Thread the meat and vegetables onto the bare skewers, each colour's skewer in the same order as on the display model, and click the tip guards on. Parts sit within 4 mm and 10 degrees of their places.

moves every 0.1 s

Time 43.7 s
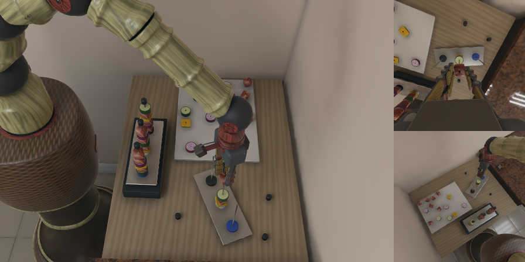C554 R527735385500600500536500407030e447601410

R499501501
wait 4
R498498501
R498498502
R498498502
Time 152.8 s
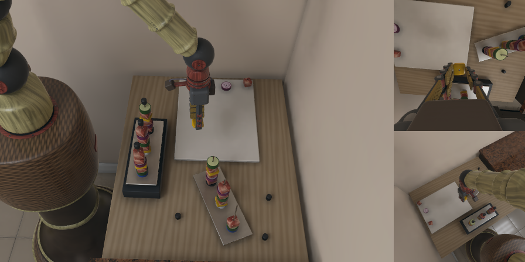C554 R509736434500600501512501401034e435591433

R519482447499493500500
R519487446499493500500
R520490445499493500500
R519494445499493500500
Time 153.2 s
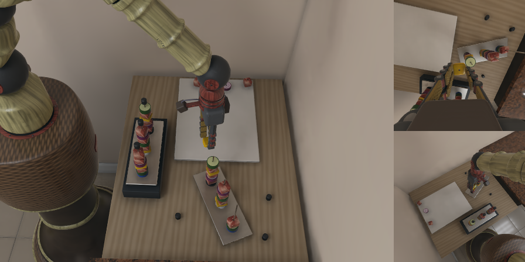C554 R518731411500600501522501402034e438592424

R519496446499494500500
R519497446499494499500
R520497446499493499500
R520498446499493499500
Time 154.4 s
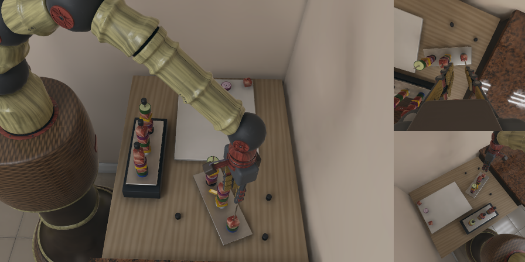C554 R533731370500600500535500406031e450605403

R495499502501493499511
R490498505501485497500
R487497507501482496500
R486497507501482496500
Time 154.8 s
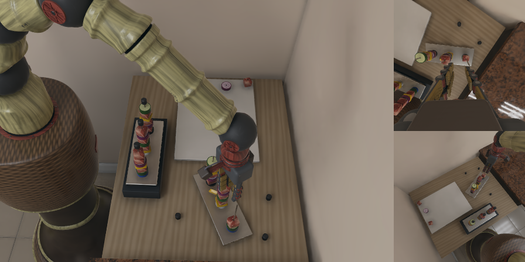C554 R529731372504600502553500415033e447602403

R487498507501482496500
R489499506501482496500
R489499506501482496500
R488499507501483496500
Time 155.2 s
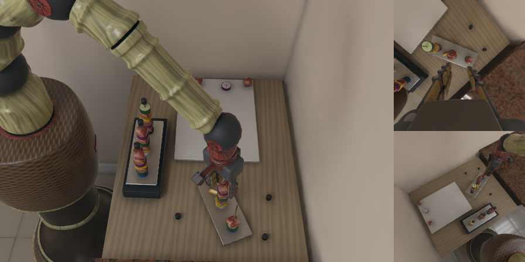C554 R525732374508600505573497432042e442599404

R487498507501483496500
R488497507500482496500
R488498506500482495500
R488498506500482495500
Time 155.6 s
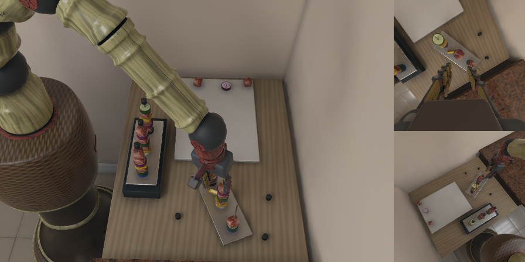C554 R520732377513599509588492453042e437596404

R488498506499483495500
R488498507499483495500
R488498507499482495500
R488498507499482495500
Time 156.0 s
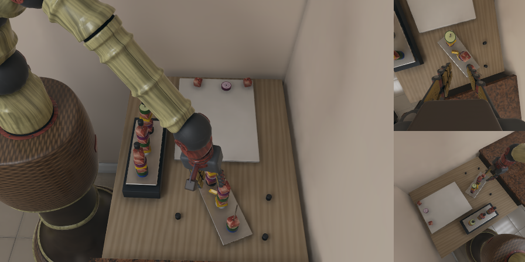C554 R516731379518598511596485477042e433594405

R487499507499483495500
R488499506498483494500
R488499506498482494500
R489501507498482494500
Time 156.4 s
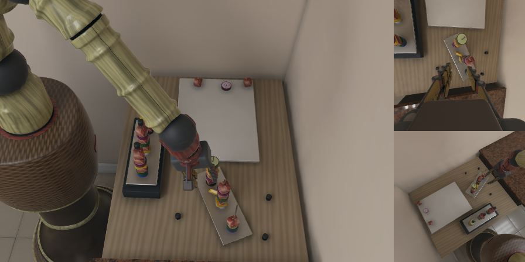C554 R511732381523596514597477502042e428592406

R490503508498483494500
R491504508498483494500
R492506507497483494500
R495507506497484494500
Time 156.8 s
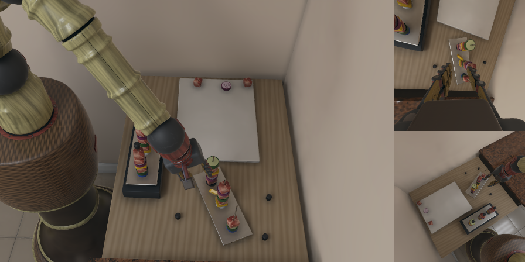C554 R508735384527595517591469527043e425593407

R497507505498487495500
R499504503498490496500
R500503502498492497500
R500502503498493497500
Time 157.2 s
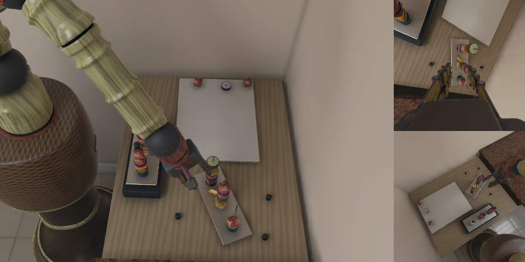C554 R508737385530594519585465540042e424595406

R500505504499493497500
R501508504499492497500
R503516505498493497500
R508529507
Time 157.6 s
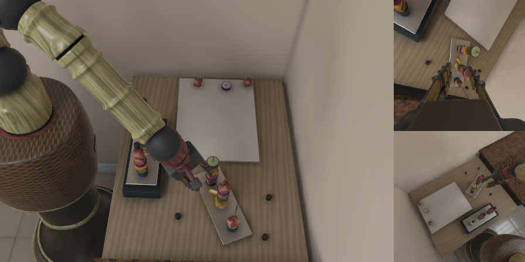C554 R510742387531593520578463550042e416611411

R512540509
R514543509
R512539509
R508528508
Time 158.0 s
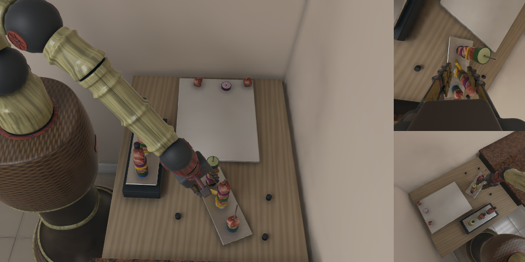C554 R515758390531593520579463550042e422625410

R503517505
R500506503
hold
hold
